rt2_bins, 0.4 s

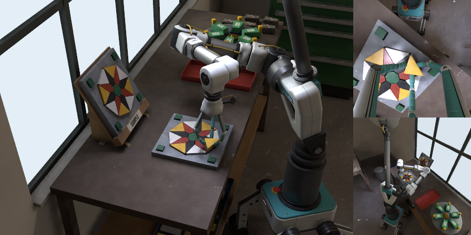R 455 41 852, 0 0 -100, 42 91 0, 33, tips 0 -23 199, 20 11 199, -20 12 200. Base. Camera 854 1289 1974, -17 -77 -61, -98 22 -1

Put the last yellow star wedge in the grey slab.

0 129 127 122 128 128 127 228 128 128 128 128 128 128 128 128 128 128 128 128
